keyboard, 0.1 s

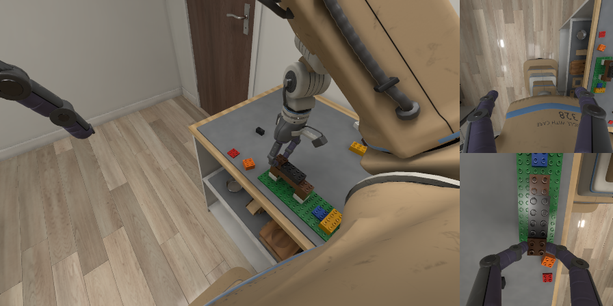R 146 412 349, 0 100 0, -79 0 -62, 24, tips 0 -20 145, 0 21 146. L -197 112 89, 0 100 0, 79 0 62, 126, tips 0 75 146, 0 -74 147. Base. Head -38 48. Camera 510, 0 74 67, 100 0 0

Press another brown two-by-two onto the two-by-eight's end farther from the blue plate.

R> x14
